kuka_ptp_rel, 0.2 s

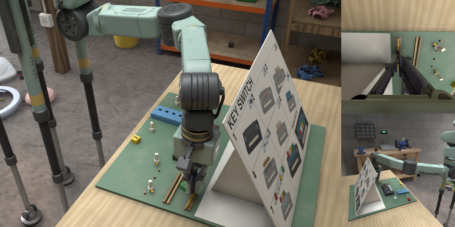R joints 4 99 92 64 81 92 23, 750 -375 43, 0 0 -100, -100 0 0, 2. Torso joints 591. Base. Camera 917 -904 642, -31 74 -59, 92 39 -1

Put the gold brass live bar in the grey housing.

PTP_REL {A1 -0.02, A2 0.64, A3 -0.38, A4 -0.19, A5 -0.39, A6 0.64, A7 0.12}
GRIP(0.0)
